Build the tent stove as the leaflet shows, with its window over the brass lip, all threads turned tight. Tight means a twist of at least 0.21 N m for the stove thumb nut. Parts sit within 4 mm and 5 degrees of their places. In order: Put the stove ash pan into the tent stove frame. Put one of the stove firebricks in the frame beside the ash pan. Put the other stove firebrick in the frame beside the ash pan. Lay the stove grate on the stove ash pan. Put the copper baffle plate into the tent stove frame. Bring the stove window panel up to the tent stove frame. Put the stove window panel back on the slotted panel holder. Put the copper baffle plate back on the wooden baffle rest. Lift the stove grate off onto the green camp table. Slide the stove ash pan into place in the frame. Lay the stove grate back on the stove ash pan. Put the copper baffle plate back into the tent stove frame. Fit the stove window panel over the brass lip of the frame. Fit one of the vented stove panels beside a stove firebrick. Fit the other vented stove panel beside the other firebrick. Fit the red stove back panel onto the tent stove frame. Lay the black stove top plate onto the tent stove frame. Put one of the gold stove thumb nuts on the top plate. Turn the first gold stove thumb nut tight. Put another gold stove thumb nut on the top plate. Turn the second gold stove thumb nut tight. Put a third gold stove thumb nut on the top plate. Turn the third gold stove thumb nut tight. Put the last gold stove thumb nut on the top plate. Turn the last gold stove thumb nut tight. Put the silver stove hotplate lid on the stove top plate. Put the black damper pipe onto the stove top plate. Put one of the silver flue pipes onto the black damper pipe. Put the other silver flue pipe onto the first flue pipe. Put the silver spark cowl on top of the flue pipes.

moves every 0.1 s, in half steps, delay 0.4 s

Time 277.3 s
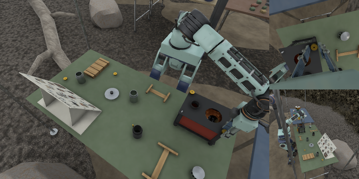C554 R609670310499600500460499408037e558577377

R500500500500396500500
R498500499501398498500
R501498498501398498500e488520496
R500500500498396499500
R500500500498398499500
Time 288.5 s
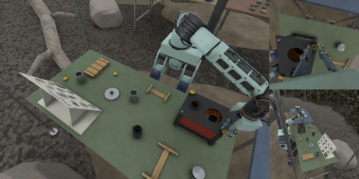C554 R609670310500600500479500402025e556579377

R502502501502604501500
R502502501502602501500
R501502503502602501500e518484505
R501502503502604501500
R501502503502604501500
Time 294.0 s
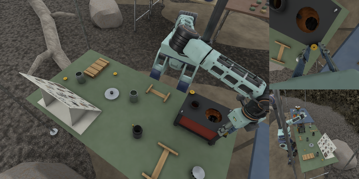C554 R610671310499600500598501520037e551589374

hold
hold
hold
hold
hold
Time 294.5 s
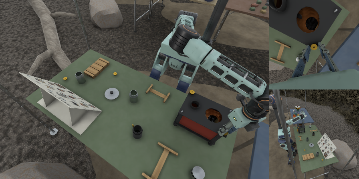C554 R610670310499600500598501520032e551589375

R500500500500504500500
R500500500500524500500
R500502500500548500500
R500502500500574500500e501494503
R500502500500594500500
R500502500500602500500
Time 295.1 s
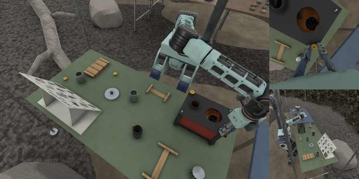C554 R610670310499600500598501519025e551589375

R502502501500604500500e507482504
R502502501500606500500
R502502501500604500500
R502502501502604501500e512484504
R502502501502606501500
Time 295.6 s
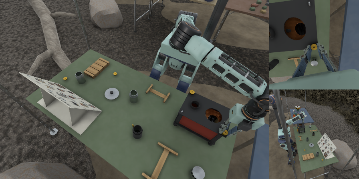C554 R609670310499600500587500451025e553586375

R502502501502606501500
R502502501502604501500e513484505
R502502501502604501500
R502502501502604501500
R502502501502602501500e516484504
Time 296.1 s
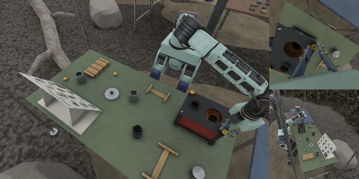C554 R609670310499600499509499400025e555581377

R502502501500604500500
R502502501500604500500
R500502500500604500500e518484505
R500502500502604501500
R500504500502604501500
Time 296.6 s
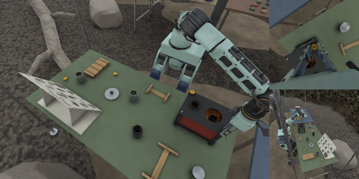C554 R609670310499600500422499437025e560575378

R500504500502604501500
R500504500501606503500e520486506
R500504500501604503500
R499504502502604501500
R499504502502602501500
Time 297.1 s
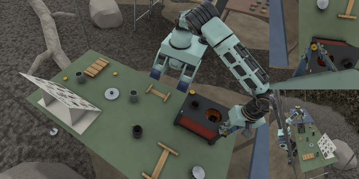C554 R609670310500600500404500528025e565570380

R499504502501604503500e524488506
R499504502501606503500
R499504502502600501500
R499504502502586501500
R499504502502568501500
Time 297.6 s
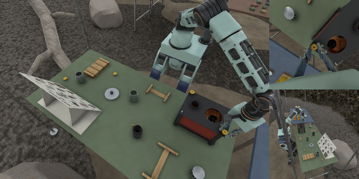C554 R610670310500600500469500595025e571566381

R499504502502538501500
hold
hold
R499504502502496501512
R499504502502490501500
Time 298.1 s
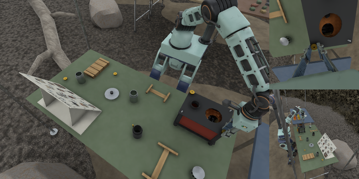C554 R610670310500600499550501587025e577563383

R499504502502474501500
R500500500500456500500e484508496
R500498500500430500500
R500498500500408500500
R501500498500396500500
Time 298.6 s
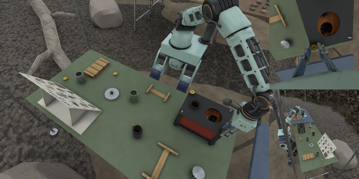C554 R610670310500600500553500585033e578563383

R500500500500396500500e471516491
R498500499499396497500
R500500500499398497500
R500500500500396500500
R500500500500396500500
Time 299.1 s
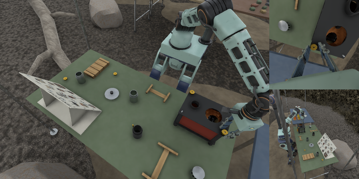C554 R610670310499600500487500599037e573565382

R500500500500396500500e475520492
R500500500500396500500
R501500498501396498500
R500500500501396498500
R500500500498396499500e478520495
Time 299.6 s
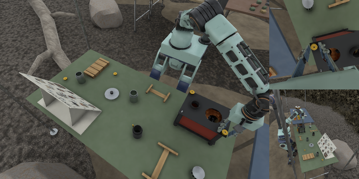C554 R610670310499600500411500545037e566569380

R500500500498396499500
R500500500500398500500
R500500500500396500500
R502500501500396500500e483524493
R500500500500394500500
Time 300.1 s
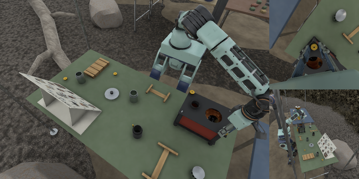C554 R609670310499600500413499451037e560575378

R498500499500396500500
R500500500500396500500
R502500501498396499500e485522494
R500500500499396497500
R498500499500396500500
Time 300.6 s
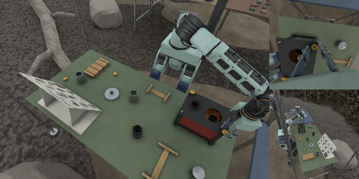C554 R609670310499600500491500400037e556580377

R501500498500394500500
R502500501500396500500e491520495
R500500500498400499500
R500500500500414500500
R500500500500434500500
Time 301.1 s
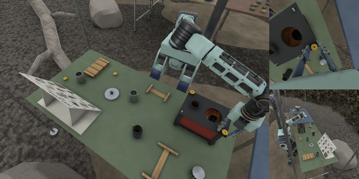C554 R609670310500600500577500436037e553585376

R500500500500462500500e494512499
R498500499500488500500
R500500500
hold
R500500500500500500477
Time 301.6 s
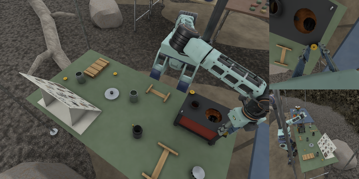C554 R610670310499600500599501515037e551589375

R500500500
hold
hold
hold
hold
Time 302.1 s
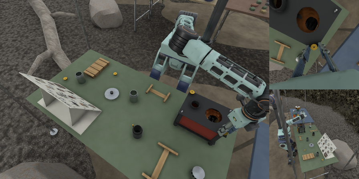C554 R610670310499600500598501520036e551590374

R500500500500504500500
R500500500500524500500
R500500500500548500500
R500500500500574500500
R500500500500594500500e505486503
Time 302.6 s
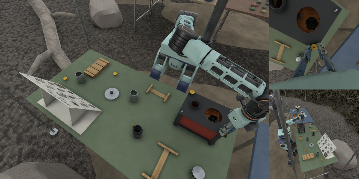C554 R610670310499600500598501520025e551590374

R500500500500604500500
R502500501502606501500
R502500501502608501500e510484503
R502502501502608501500
R502502501502608501500
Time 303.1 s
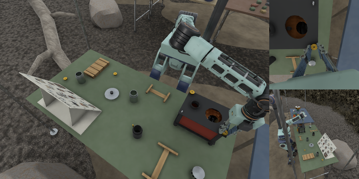C554 R609670310500600500591500459025e552587375

R502502501502608501500e514482503
R502502501502608501500
R502502501502608501500
R502502501502606501500e516484504
R502502501502606501500
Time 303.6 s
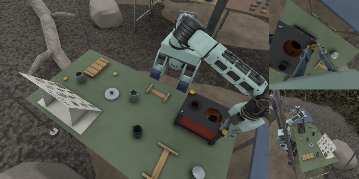C554 R609670310500600499515499401025e554582376

R502502501502608501500
R502502501502608501500e518484505
R502502501502606501500
R500502500500606500500
R500502500500606500500
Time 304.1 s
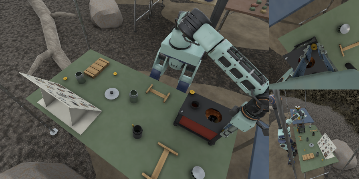C554 R609670310500600499425499434025e558576378

R500502500502606501500e519486503
R500502500502608501500
R500502500502608501500
R500502500501608503500e524486506
R499504502501606503500
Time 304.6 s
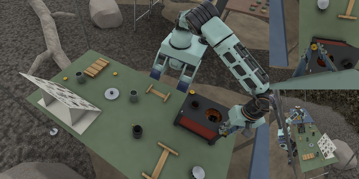C554 R609670310500600499404500527025e564571380

R499504502501608503500
R499504502502604501500
R499504502502588501500
R499504502501570503500e516496504
R499504502501542503500
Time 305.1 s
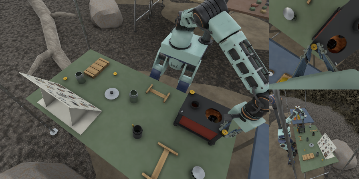C554 R610670310500600499471500596025e570567381

hold
R499502502500504500500
hold
hold
R499502502502502501521
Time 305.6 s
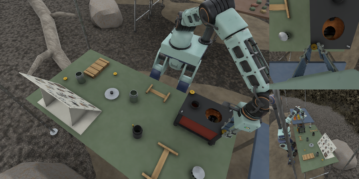C554 R610670310499600499531501595026e575564382

hold
hold
hold
hold
hold
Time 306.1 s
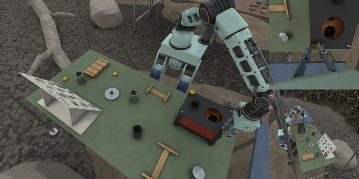C554 R610670310499600500532501595029e575564383

R500498500
R500482500
R496462503
R484446514
R465446532
R439466556
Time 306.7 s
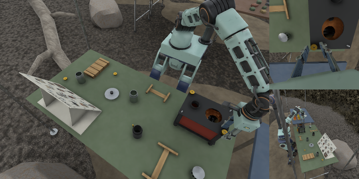C554 R610670310499600500532500595047e575564382

R416490578
R406506589e446442569
R405508591e450450571
R403510591e459454571
R403510591e467460571
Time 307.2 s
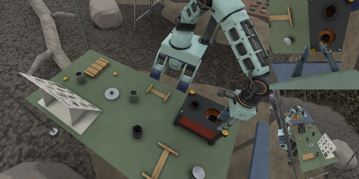C554 R600659319499600499532501595047e571554391

R404512590
R404518590
R405524588
R407528587500502500500
R407530587
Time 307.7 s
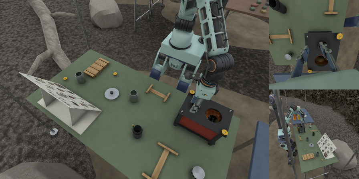C554 R573662344499600499532501595047e559540411

R407532587e468494540
R405534588
R405534588
R408530585
R408530585
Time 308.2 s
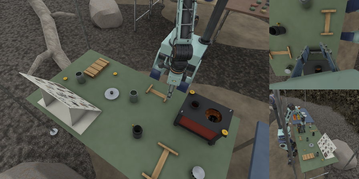C554 R547669368500600499532501595047e553534426

R405532588
R406534589e448516538
R407532587
R406532586
R406532584
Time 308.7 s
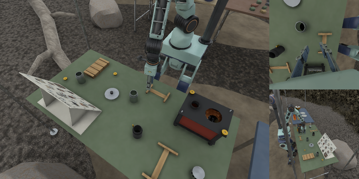C554 R521678391500600499532501595047e543534435

R404532585500502500500
R406532586
R406532586e448538556
R407532583501500503500e453540556
R410530582e456542554
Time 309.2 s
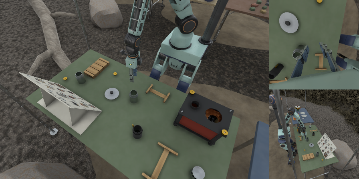C554 R496687415500600500532500595047e528540446

R423526570
R436522557
R452516540
R468510526
R485504512
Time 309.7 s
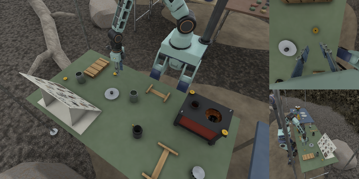C554 R471695438501600500533500594047e514551462

R496500503499500502500
hold
hold
hold
R500508500502496501500
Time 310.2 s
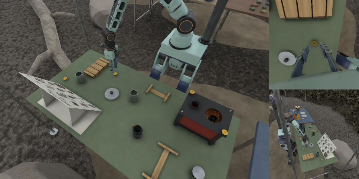C554 R462699446500600500533500594047e508558468

R500520500502492501500
R500540500
R500552500
R500548500
R500536500
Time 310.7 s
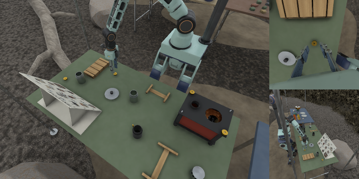C554 R462700446499600500531500595047e508558468

R500520500
R500506500500500500500
hold
hold
R500498500500500500466
